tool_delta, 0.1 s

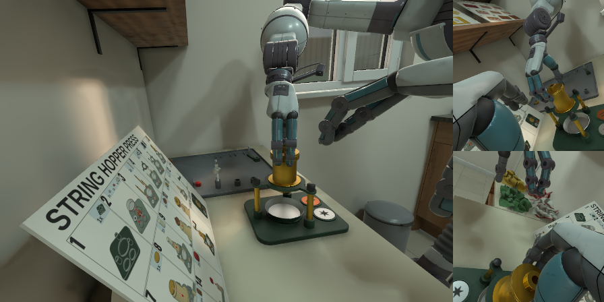R 130 161 469, 0 100 1, -32 1 -95, 60, tips 20 17 153, 34 96 154, 9 97 155. L 197 110 250, -27 89 35, 54 45 -71, 119, tips 21 14 152, 30 -130 154, 6 -130 154. Base. Camera 344, -2 30 95, 100 7 0

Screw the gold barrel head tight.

R501500500499500521485t501514499i499492500m500493499 L500500500500500500500t500500500i500500500m500500500 B500500500
